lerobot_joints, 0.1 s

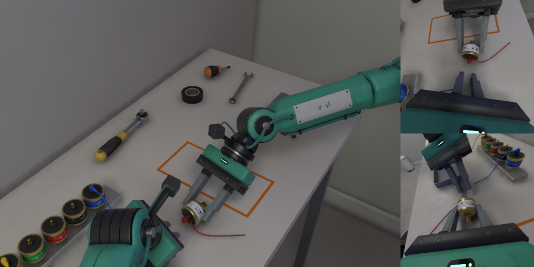R joints 70 47 -84 102 -71 38 -44, 605 -75 25, 15 80 -58, 98 -19 0, 44. L joints 74 33 -83 97 -91 53 -48, 618 4 25, 12 -62 -78, -94 18 -29, 17. Torso joints 576. Camera 298 357 674, 44 -62 -65, -82 -57 0
{"right_j1.pos": 69.9, "right_j2.pos": 47.1, "right_j3.pos": -83.7, "right_j4.pos": 101.5, "right_j5.pos": -70.6, "right_j6.pos": 37.5, "right_j7.pos": -43.6, "right_grip.pos": 40, "left_j1.pos": 73.9, "left_j2.pos": 33.3, "left_j3.pos": -82.5, "left_j4.pos": 96.9, "left_j5.pos": -90.8, "left_j6.pos": 52.7, "left_j7.pos": -47.7, "left_grip.pos": 15, "t1.pos": 576.2}

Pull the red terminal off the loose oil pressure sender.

{"right_j1.pos": 69.9, "right_j2.pos": 47.1, "right_j3.pos": -83.7, "right_j4.pos": 101.5, "right_j5.pos": -70.6, "right_j6.pos": 37.5, "right_j7.pos": -43.6, "right_grip.pos": 31, "left_j1.pos": 74.3, "left_j2.pos": 32.2, "left_j3.pos": -82.5, "left_j4.pos": 96.2, "left_j5.pos": -90.1, "left_j6.pos": 53.8, "left_j7.pos": -47.0, "left_grip.pos": 15, "t1.pos": 576.2}
